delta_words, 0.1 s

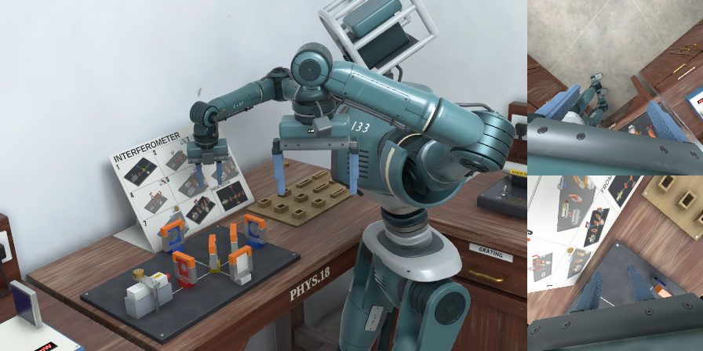R -203 796 1910, -3 99 15, 99 1 11, 42. L 58 495 1134, 0 100 -1, -99 0 14, 110. Base. Camera 1824, -2 38 92, 100 7 0

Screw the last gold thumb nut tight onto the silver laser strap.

R right 23 down 1 away 59 tipaway 1 ccw 3 L right 0 B500500500
